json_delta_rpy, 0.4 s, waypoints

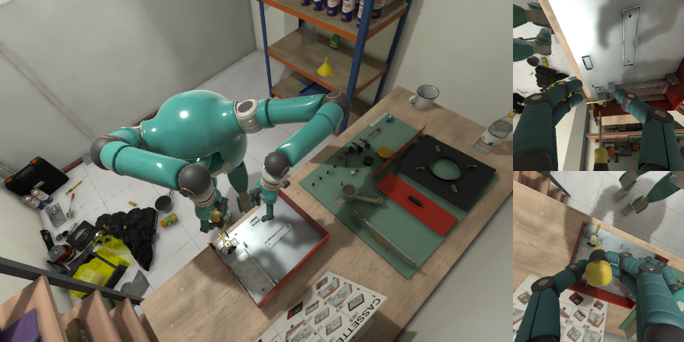R 476 65 257, -4 -5 -100, -84 55 0, 23, tips 0 -21 145, 12 17 145, -12 19 146. L 428 192 142, 11 -35 -93, 96 27 1, 46, tips 0 32 145, 12 -31 147, -12 -31 146. Base. Camera 820 223 972, -56 -1 -83, 17 98 -13

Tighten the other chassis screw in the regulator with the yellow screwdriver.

{"right": {"position": {"x": 3.5, "y": -4.9, "z": 3.0}, "rotation": {"roll": 0.4, "pitch": 0.3, "yaw": 40.0}, "grip": 0.06, "thumb": {"thumb_x": 0.0, "thumb_y": 36.8, "thumb_z": -20.9}, "index": {"index_x": 0.0, "index_y": -29.9, "index_z": -15.8}, "middle": {"middle_x": 0.0, "middle_y": -29.0, "middle_z": -13.9}}, "left": {"position": {"x": -0.3, "y": 0.2, "z": 0.2}, "rotation": {"roll": -0.4, "pitch": -0.1, "yaw": -0.3}, "grip": 0.35, "thumb": {"thumb_x": 0.0, "thumb_y": -0.3, "thumb_z": -0.1}, "index": {"index_x": 0.0, "index_y": -0.1, "index_z": -0.1}, "middle": {"middle_x": 0.0, "middle_y": 0.2, "middle_z": -0.1}}, "base": {"forward": 0.4, "left": 0.2, "turn_left": 0.0}}
